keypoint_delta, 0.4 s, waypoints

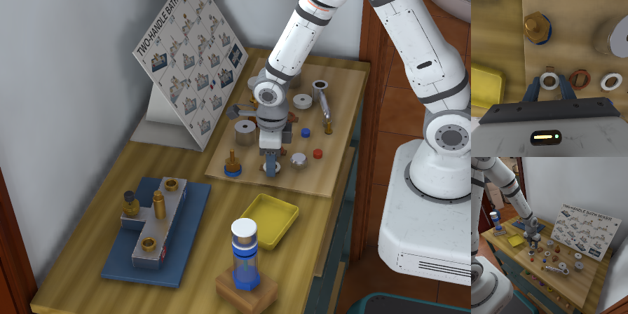R 41 1204 1364, -1 100 0, 10 0 100, 39. Camera 1230, -2 65 76, 100 3 0

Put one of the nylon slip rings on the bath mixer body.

R497479498502501511500501490
